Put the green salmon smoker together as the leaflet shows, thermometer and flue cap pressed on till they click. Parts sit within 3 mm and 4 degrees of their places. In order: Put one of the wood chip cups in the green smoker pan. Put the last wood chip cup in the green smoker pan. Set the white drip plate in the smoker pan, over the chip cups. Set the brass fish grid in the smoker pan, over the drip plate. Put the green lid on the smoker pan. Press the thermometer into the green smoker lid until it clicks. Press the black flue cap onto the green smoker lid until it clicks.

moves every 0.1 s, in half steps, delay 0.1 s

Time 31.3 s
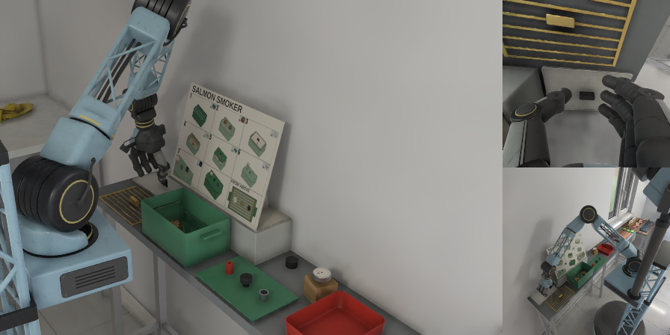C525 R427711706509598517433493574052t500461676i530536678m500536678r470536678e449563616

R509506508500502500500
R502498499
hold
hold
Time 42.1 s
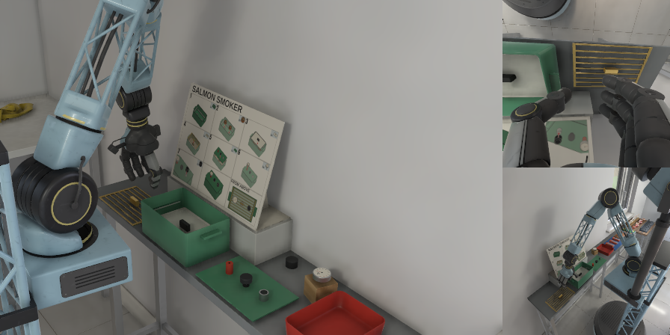C525 R425695665506598516437491577052t500461676i530536678m500537678r470537678e443536586

R451578558490500503500
R460574546490500503500
R473556531492500503500
R488530514
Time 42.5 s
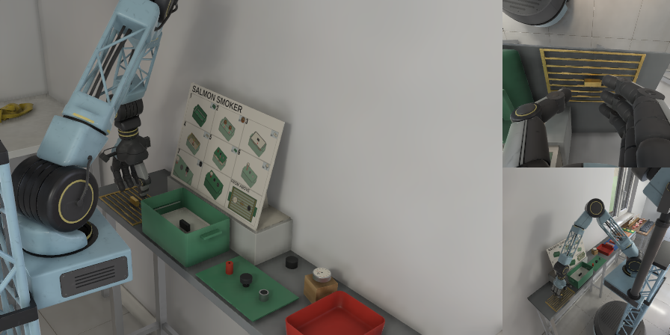C525 R415711677504600508437496577052t500461676i530536678m500537678r470537678e445551607

R497508502500500500500
hold
hold
R501512502
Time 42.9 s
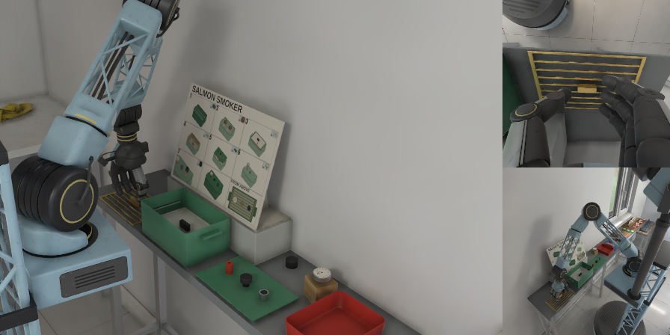C525 R413715678504600506437498578052t500461676i530536678m500537678r470537678e445555611

R501524504t500502500i500499500m500498500r500498500
R498530504t500501500i500500501m500499500r500499500
R500524503t500504500i500498500m500498500r500498500
R502514499t500501500i500499500
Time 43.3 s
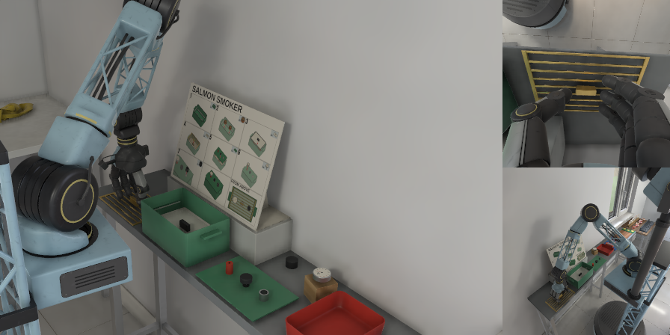C525 R413719679504600506437497577050t500462676i530536678m500536678r470536678e444557613

R502504499t500501500
Rt500505499i500496499m500496499r500497499e507502499
Rt500501500i500499500m500498500r500499500
Rt500504500i500496500m500495500r500496500
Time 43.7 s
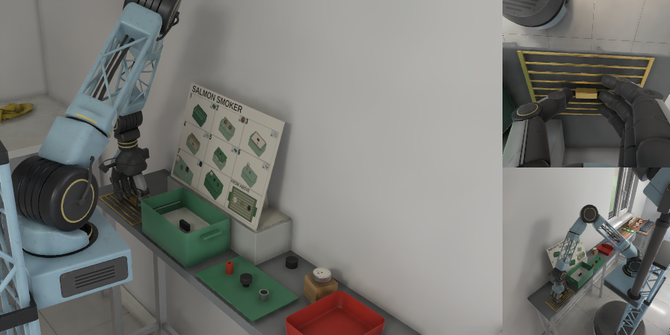C525 R413720679504600507437497578047t500464676i530534678m500534678r470534678e444558614

Rt500506500i500493500m500493500r500493500
Rt500510500i500490500m500490500r500490500
Rt500504500i500495500m500495500r500495500
Rt500498500i500496500m500501500r500496500
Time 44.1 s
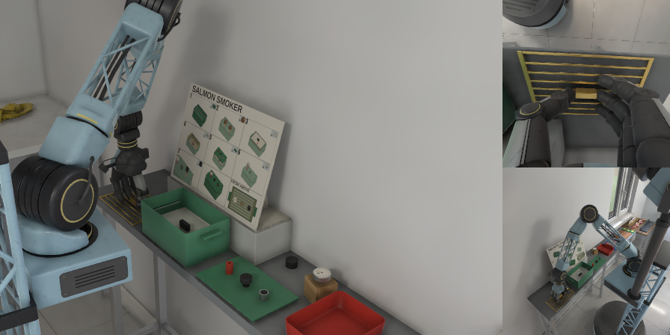C525 R413720679504600507437497577037t500469676i530528678m500529678r470528678e445558614

Rt500503499i500500499m500497499r500500499
Rt500508498i500498499m500494498r500498499
Rt500513497i500496499m500492498r500496499
Rt500513496m500491498
hold
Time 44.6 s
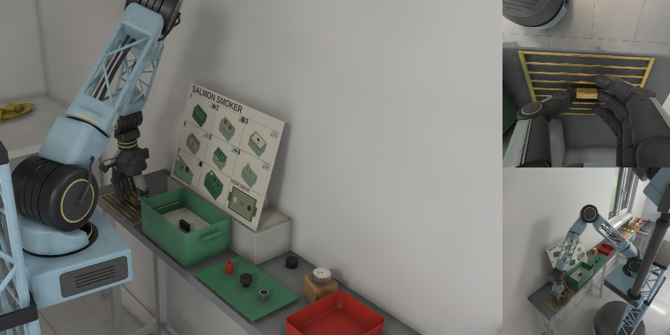C525 R413720679504600507437497578035t500471676i530523677m500530679r470523677e445558614

Rt500511497i500498500m500488498r500498500
Rt500510497i500498500m500488497r500498500
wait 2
R500482500
R499460498
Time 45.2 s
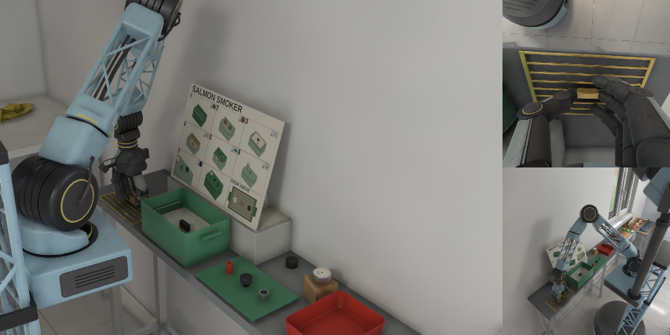C525 R413720679504600507437497578035t500472675i530519677m500531679r470519677e445558614

R500428497t500510497i500499500m500486497r500499500
R502404496
R510394490
R520398477497500500500
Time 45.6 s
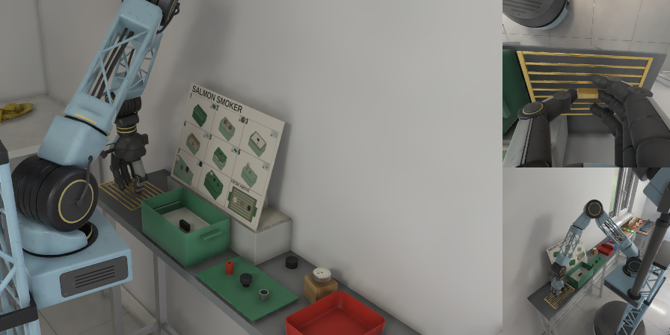C525 R413708679504600507437497578035t500473675i530519677m500531679r470519677e445551607

R536414459
R550432443e519452414
R562452429
R568466422
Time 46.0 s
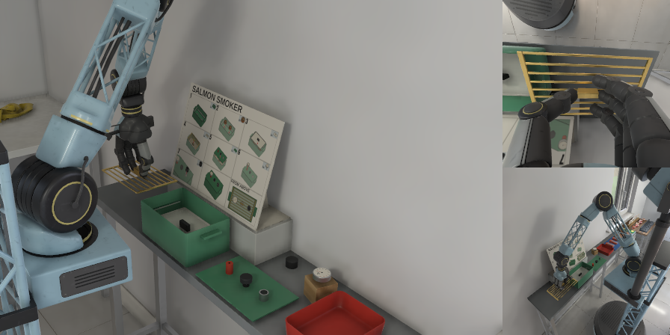C525 R421690670504600506437498578035t500473675i530518677m500531679r470519677e447540591

R570476418
R572482416500500500500
R572488416
R573490418
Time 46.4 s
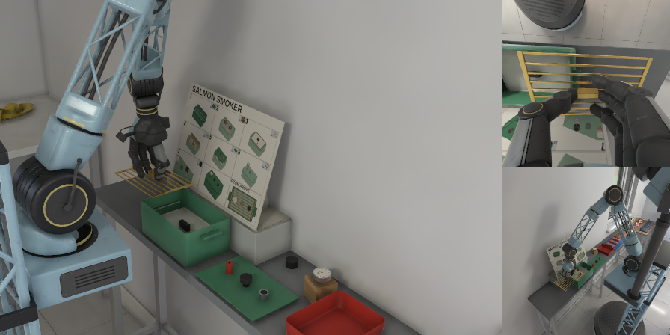C525 R435685654504600507437497577035t500473675i530518677m500531679r470519677e449532574

R574494417e509480427
R574496417
R572502416
R565508424
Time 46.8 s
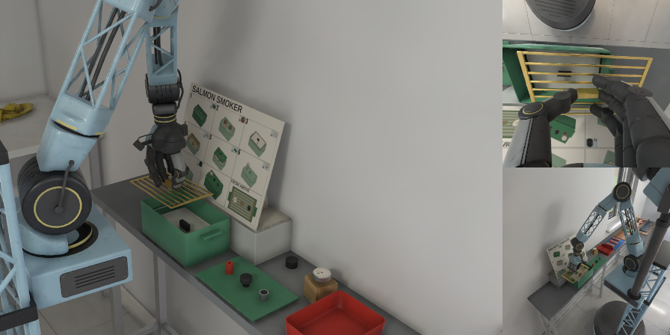C525 R450684637504600507437497577035t500473675i530518677m500531679r470519677e450528559

R549522442m500484496
R532530463
R513522485
hold
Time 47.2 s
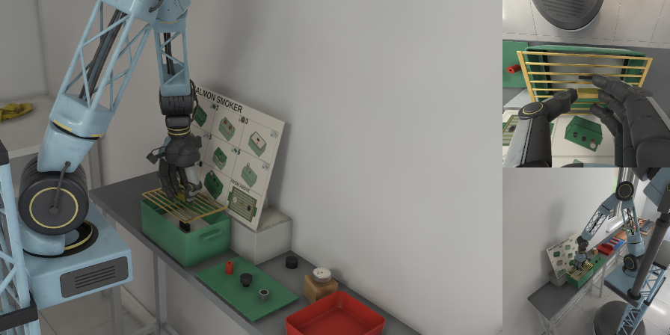C525 R459689626504600507437497577035t500473675i530518677m500531679r470518677e452527552

R500498500
hold
hold
R502506499504500495500
R500512497509500488500
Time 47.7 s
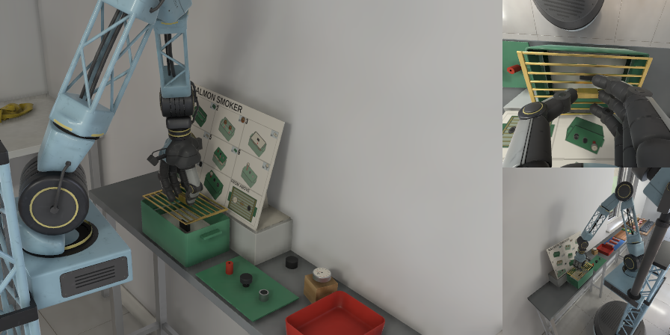C525 R459689626504600506437498578035t500473675i530518677m500531679r470518677e453527553

R499514498
R497512500
R497512500
R494510499
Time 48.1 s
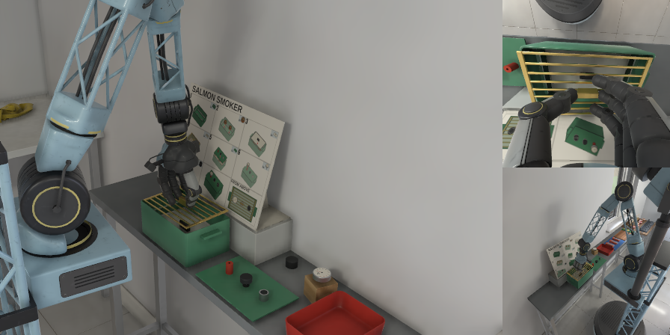C525 R459692626509599510437498577035t500473675i530518677m500531679r470518677e449526556

R494508499501500502500
R500510500499500506500
R504512499499500508500
R503514500499500508500
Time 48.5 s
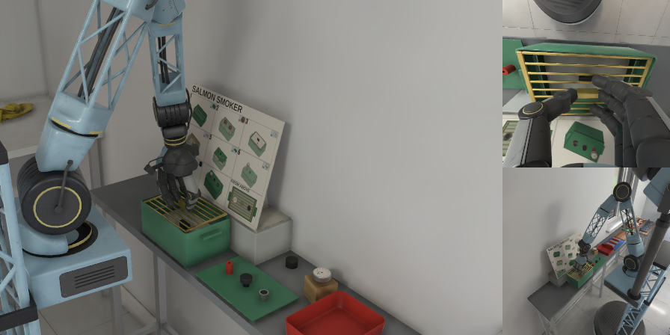C525 R458694626508599510437497577035t500473675i530518677m500531679r470518677e451528557

R503516500499500508500
R503522500499500508500
R503532500
R502538499
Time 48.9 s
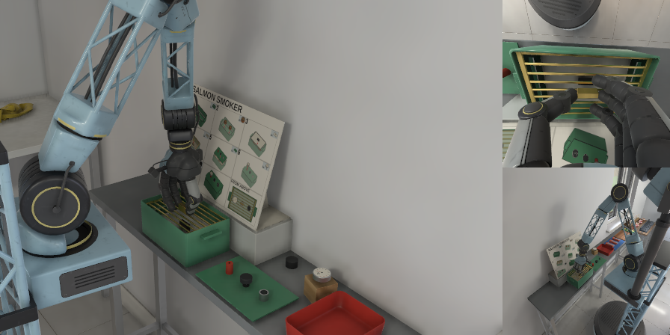C525 R459698626502600509437494577035t500473675i530518677m500531679r470518677e458531558

R500526500
R500510500
hold
hold
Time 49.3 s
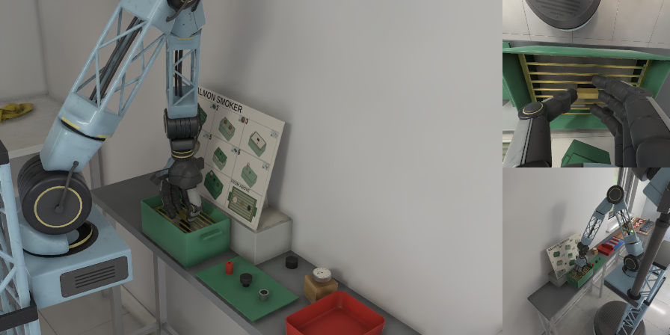C525 R459703626501600509437493577035t500473675i530518677m500531679r470518677e461534562

hold
R502502499t500505499m500492498
Rt500499500m500499500
R500502500i500501500m500501500r500501500
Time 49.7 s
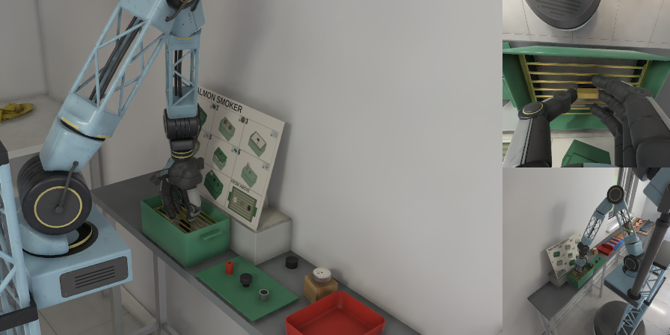C525 R459703626501600509437493577036t500472676i530518677m500532680r470518677e461534562

Rt500499500
R500502500t500499500i500502500m500501500r500502500
Rt500499500i500502500m500501500r500502500
Rt500495500i500506500m500505499r500506500
R500494500t500491500i500511501r500511501
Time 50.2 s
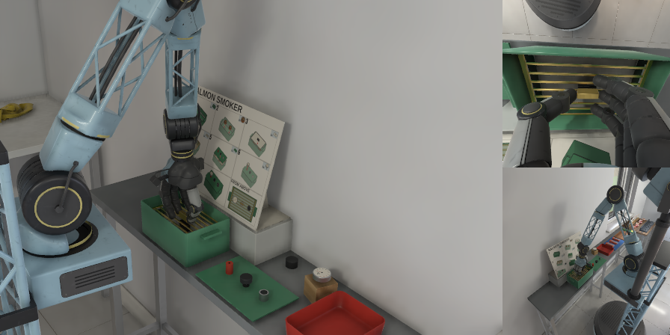C525 R459703626501600509437494577039t500471675i530520677m500533680r470520677e461534562

R500478500t500490500i500511501m500502499r500511501
R503464498t500494500i500508501m500498499
R507456492502500499500t500500501m500496500
R515458483503498498500t500502500
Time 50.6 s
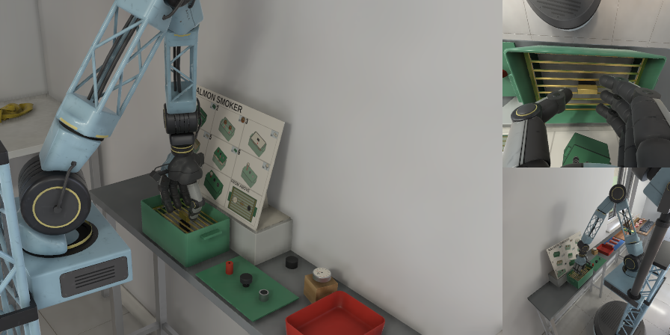C525 R459699626501600509437494577050t500462676i530531678m500536678r470531677e460532559

R525466473504496495500e481480446
R528476471502496496500m500499500r500501501e488486456
R518490481t500501500
hold
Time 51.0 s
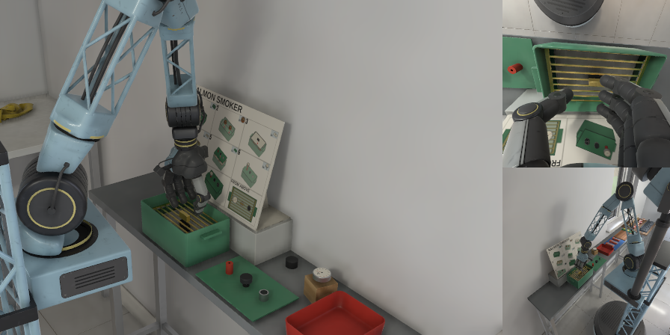C525 R464692621504599511435494576046t500464676i530532678m500533679r470533678e456528549

hold
hold
Ri500501500
Rt500493503i500512503m500507502r500512502
Rt500475506i500536504m500525504r500533505
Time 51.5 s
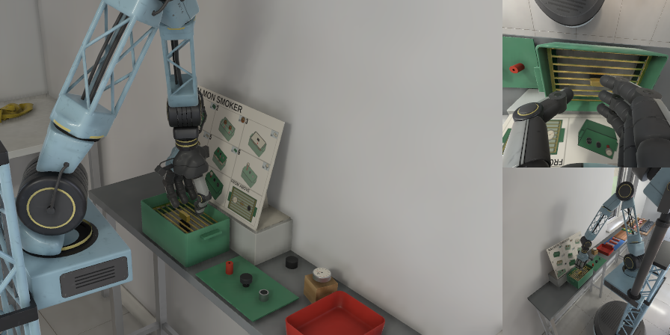C525 R464692621504599511435494576045t500465676i530532678m500533679r470533678e456528548

Rt500458504i500572491m500544502r500567493
Rt500453499i500568484m500548498r500575479
Ri500549480m500534495r500549481
Rt500480495i500524486r500520488
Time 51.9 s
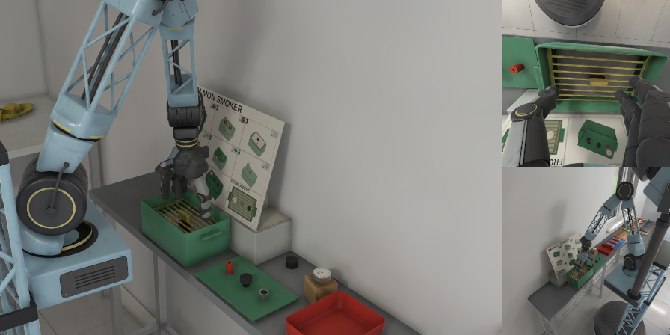C525 R464692621504599511435494576122t500429682i530596675m500574682r470595676e456528549

Rt500489496i500515489r500512490
Rt500494497r500510492
R500500497t500498498m500499499
R515498483503498498500t500503499i500502498m500496500
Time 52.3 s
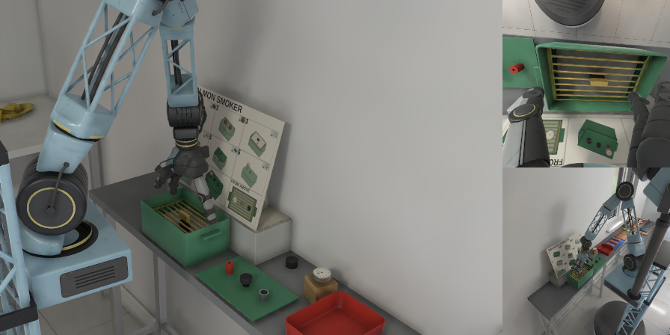C525 R464692621504599511435494576152t500409677i530623659m500590678r470622659e456528549

R534496466504496495500t500507500m500492500
R554492445502494493500t500509500m500491500
R564492435502494493500t500510500m500490500
R567494430502492493500t500509500m500490500
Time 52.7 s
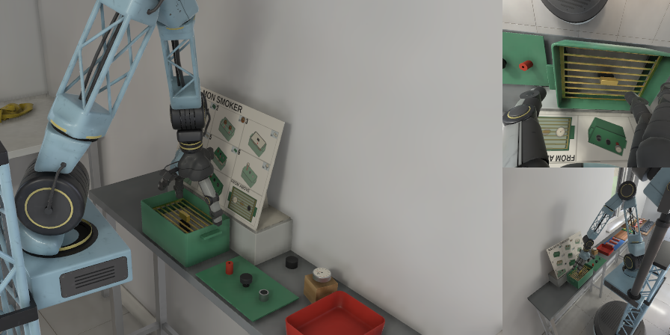C525 R470692615506599513433495574143t500415677i530625657m500582678r470625657e454526544

R567496427502492493500t500507500m500489500
R566498428502492493500t500506499m500489499
R566500426501492494500t500506499m500489500
R563504425499492496500t500507499m500489500e515506438
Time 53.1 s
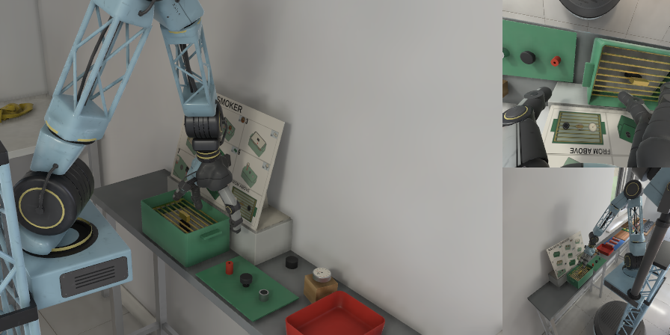C525 R483691601510598515429496570120t500425677i530625657m500568678r470625657e454525532

R559510423499492496500t500508499m500489500
R555520421500492497500t500508500m500489500
R551526422500492497500t500509500m500489500
R547536423499492498500t500509500m500488500
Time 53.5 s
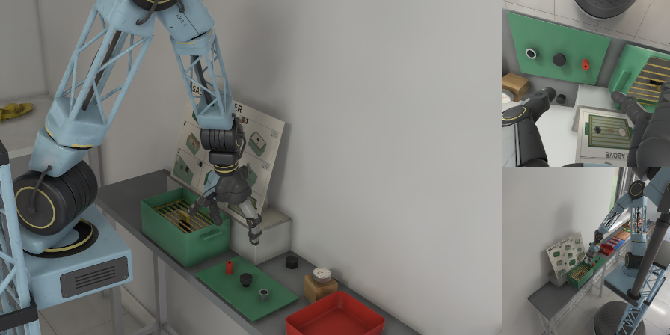C525 R495693586511598516425498566099t500433676i530625657m500555678r470625657e457528520

R543544426498492497500t500509500m500488500
R532550437497492500500t500509500m500488500
R523552452498494501500t500509500m500490500
R507550477498496501500t500509500m500495500
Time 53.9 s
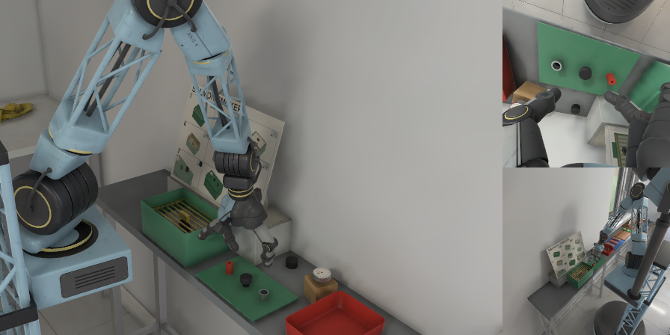C525 R504701572510598517421498561075t500443676i530625657m500541678r470625657e465533512

R494544499498496501500t500510500m500496500
R490526510t500511500
R495510504t500512500
Rt500501500m500497500
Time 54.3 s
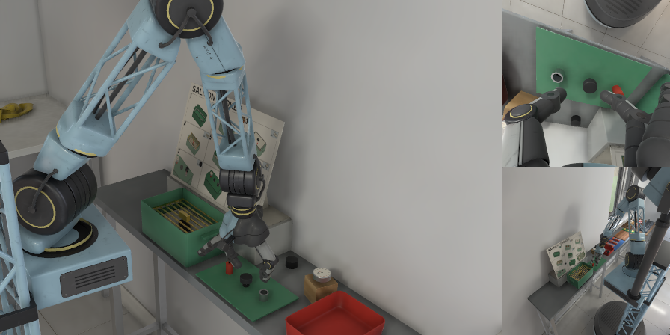C525 R504710569508598516419497559059t500453676i530625657m500535678r470625657e473537516

Rt500503499i500497503m500492498r500498502
Rt500502500i500501500m500501500r500500499
R498508504t500505500m500502500
R493524511498498501500t500505500i500501499m500504501r500501499e518508539
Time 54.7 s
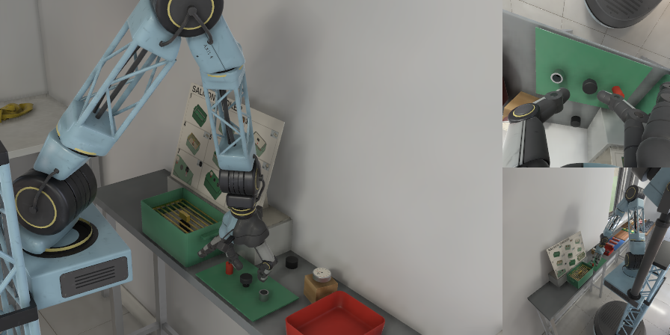C525 R504710569509598516419498559049t500458676i530624658m500530677r470624658e473537517

R490538513t500505500m500499500e525514562
R495538509t500505500m500496500e521512572
R498526501t500505500i500501499e511506563
R500512500t500501500m500500501e503502536
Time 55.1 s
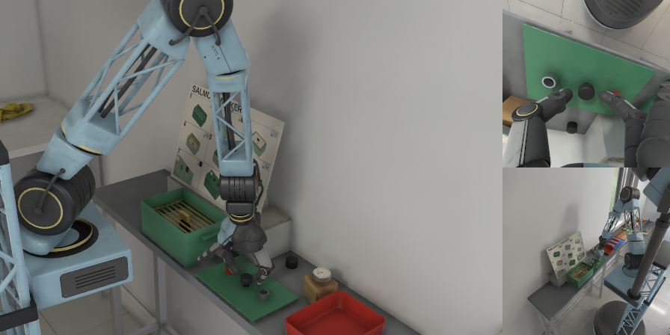C525 R502716571508598516419497558045t500464676i530623658m500532678r470622659e477539527

Rt500506499i500500499m500491498r500501499e500500513
Rt500501500i500502498m500499500r500502498e500500503
Rt500504500m500497500e500498500
Rt500506501m500497501e500500500
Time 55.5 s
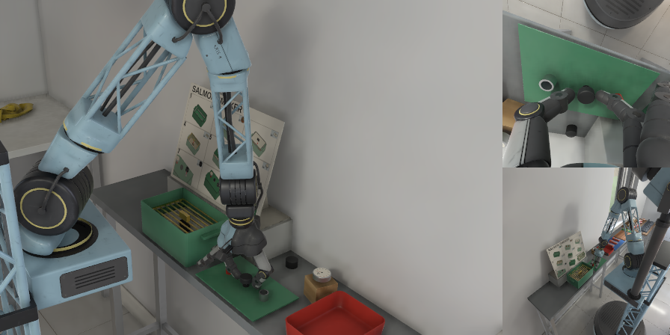C525 R502718571508598516419497558035t500468675i530621661m500526677r470622659e477539532

Rt500509500
Rt500505500m500495500
Rt500501500m500499500
Rt500511496i500501499m500481493r500501499
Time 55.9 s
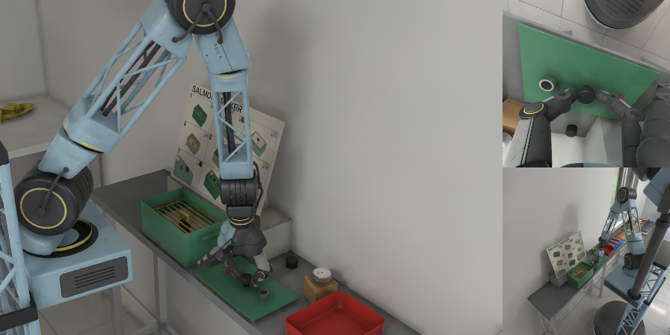C525 R502718571508598516419497558028t500473676i530622659m500525678r470622659e477539532

Rt500524490i500497502m500464483r500497502
Rt500532484i500493505m500453473r500494505
Rt500531485i500492506m500455474r500492506
Rt500532485i500495504m500454474r500494504
Ri500498501r500496503
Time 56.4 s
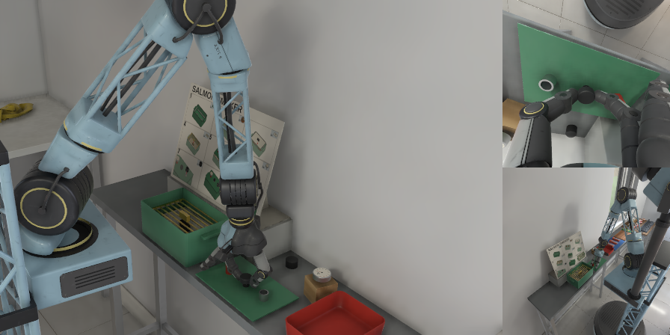C525 R502718571508598516419497558024t500475675i530611668m500522677r470614666e477539532

Rr500499500
Ri500499500r500501499
Ri500495503
Ri500493504r500495503
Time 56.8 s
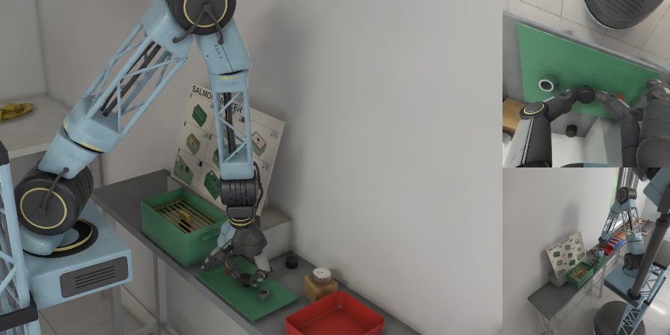C525 R502718571508598516419497558024t500475675i530608670m500522677r470607670e477539532

hold
R499496498i500495502
Ri500496502r500497501
Ri500496502r500498501
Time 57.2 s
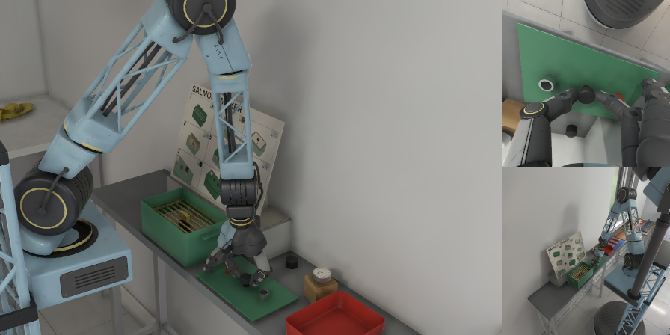C525 R502718571508598516419497558024t500475675i530601673m500522677r470603673e477539531

Ri500495502r500498501
Rr500496502
Ri500497501r500497501
R499486498
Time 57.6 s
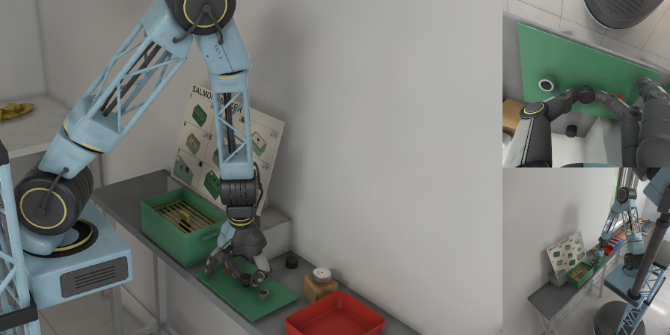C525 R502718571508598516419497558024t500475675i530595676m500522677r470599675e477539531

R499472498r500498501
R499460496t500531486r500497501
R496452495e467482432
R495440494500498500500e455476436
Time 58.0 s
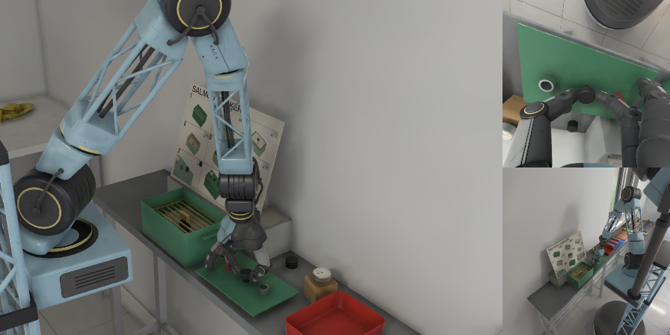C525 R502713570508598515419498558024t500475675i530595676m500522678r470596676e475538524

R492434493e448474439
R486422501501496502500e432466452
R478410517e414460474
R469406545e411458496
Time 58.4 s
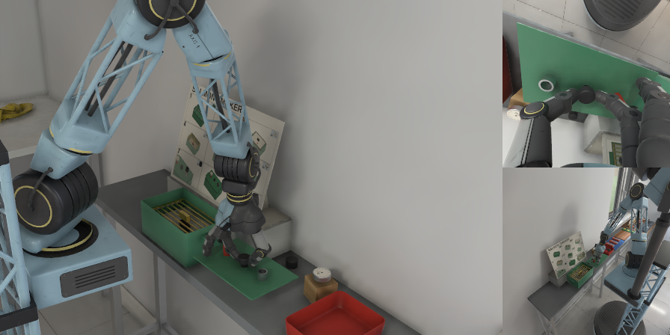C525 R501700570508599515418498557024t500475675i530595676m500522678r470595676e465532513

R458416566e423466515
R453436582e439476532
R446450590e453482544
R439466594e466486554
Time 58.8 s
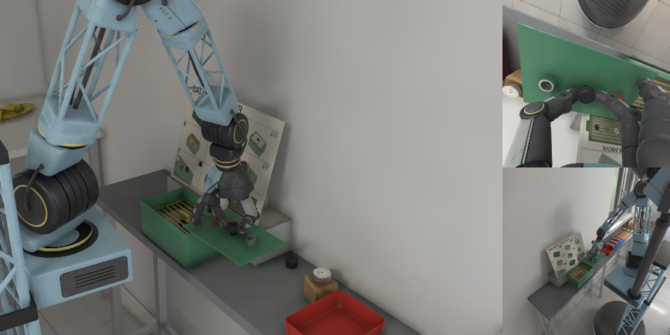C525 R492685583508599515418498557024t500475675i530595676m500522678r470595676e449524516

R436476593e475490555
R432486591502502499500e490498549
R428490589e508506537
R426496588e527512532
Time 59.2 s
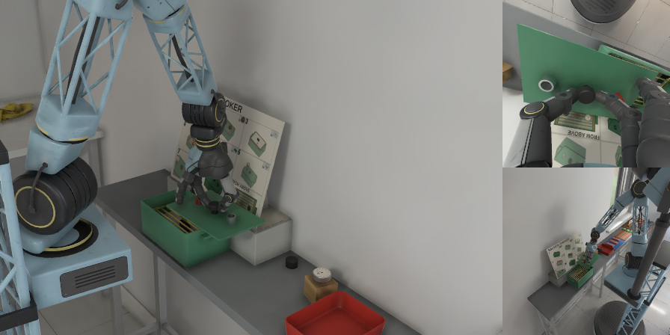C525 R479681602509599515418499557024t500475675i530595676m500522678r470595676e443521527

R428502587e543518535
R428508587e555526541
R430512582501502502500e564534546
R445520566e557534550
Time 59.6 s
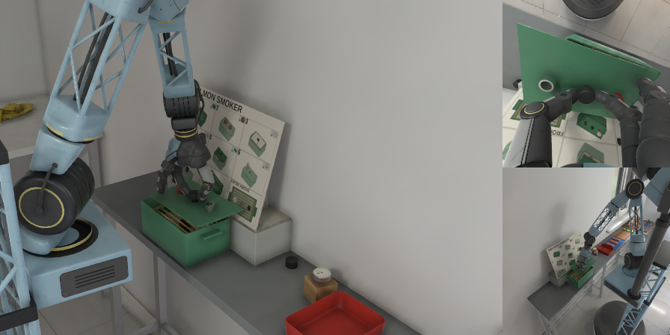C525 R465683619509599515418499557024t500476675i530595676m500522678r470595676e450524535

R465528543e538526552
R482524519e517514538
Re505506516
hold
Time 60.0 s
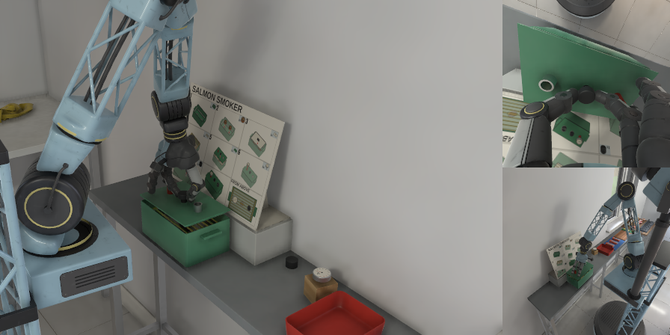C525 R458688627508599515419498558024t500476675i530595676m500523678r470595676e459529545

hold
hold
R500506500501500502500
R502516499502500503500
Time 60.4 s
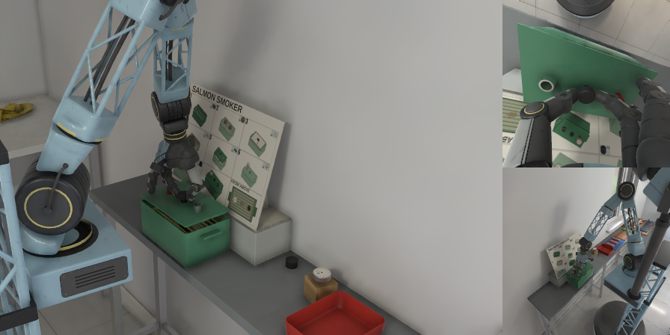C525 R458689627508599515419498558024t500476675i530595676m500523678r470595676e459529545

R502522499
R500518500
hold
R499498498
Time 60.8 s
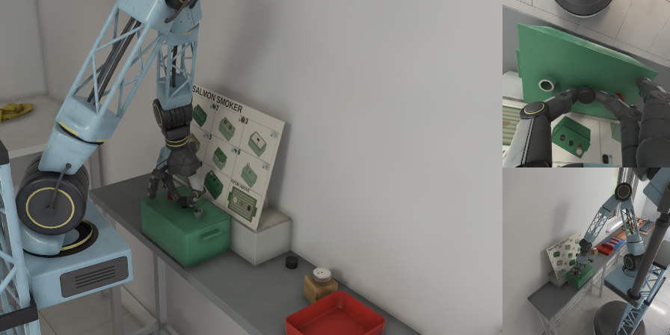C525 R458694627507598516419496558024t500475675i530595676m500522678r470595676e462531549

hold
hold
R500504500t500523491m500463482
Rt500508498m500486496
Rt500499500m500500501
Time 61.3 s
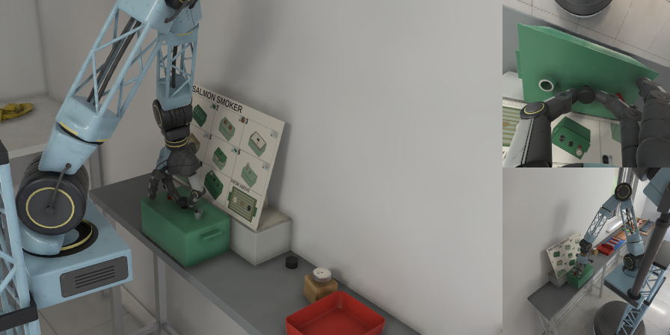C525 R458694627507598516419496558024t500475675i530595676m500522678r470595676e462531549

hold
Rm500501500
Rt500500499
Rt500498500m500502499
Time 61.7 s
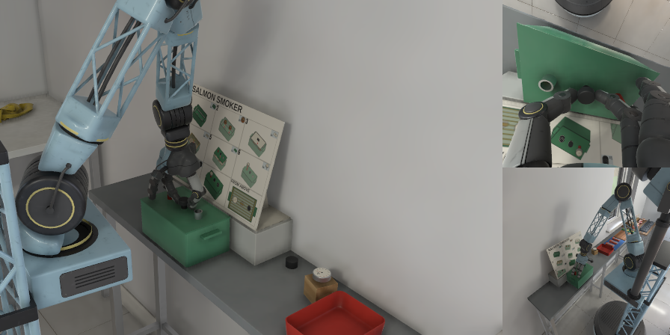C525 R458694627507598516419496558028t500473675i530595676m500525679r470595676e462531549

R499492498m500501499
R499472498t500494500i500509496m500506499r500508496
R507454492t500490500i500519490m500509500r500519490
R519450482500502497500t500488500i500520489m500511500r500520488
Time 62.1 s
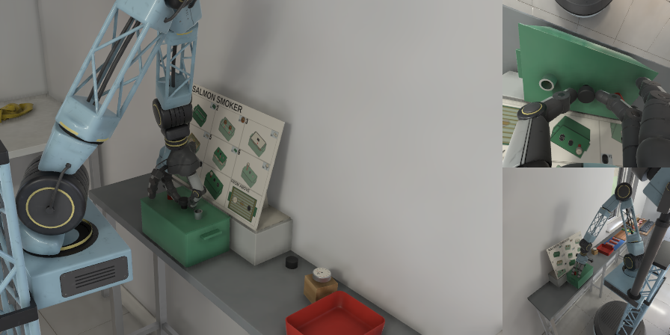C525 R458692627507598516419496558033t500471675i530596676m500527678r470596675e461530548

R543460467502506496500t500489500i500515490m500511500r500516489
R563470448504508492500i500512491r500512491e433466456
R581478432504512492500i500509492m500504500r500509493e423466463
R587488427504512492500i500505496r500506495e444476467
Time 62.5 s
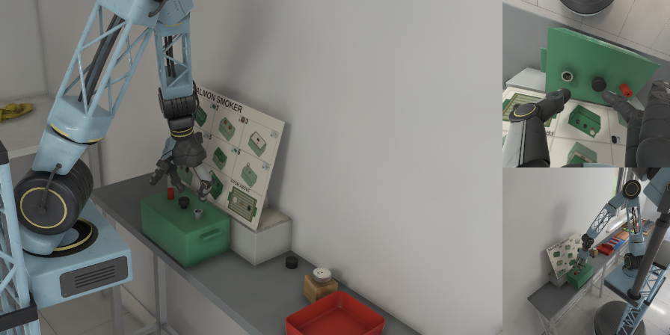C525 R466684621510598517420498561057t500459675i530617663m500540678r470619662e453525537

R590496427502512493500i500504497
R592504423501512494500
R585504421499512493500i500501499r500502498
R581506419499512493500
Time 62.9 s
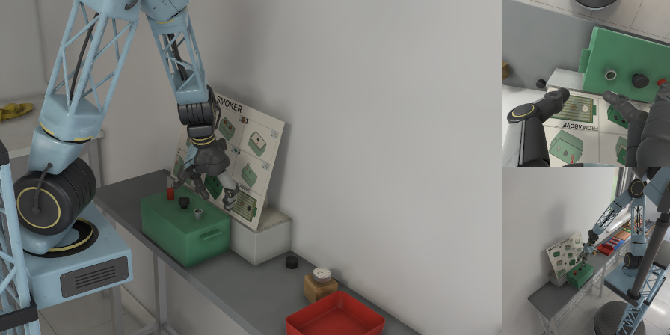C525 R484682606516597518426500567060t500457675i530624658m500541678r470623658e446522530

R579506416501512492500i500502498
R577510410502512493500
R573512408502512493500
R570514408501514494500i500503497
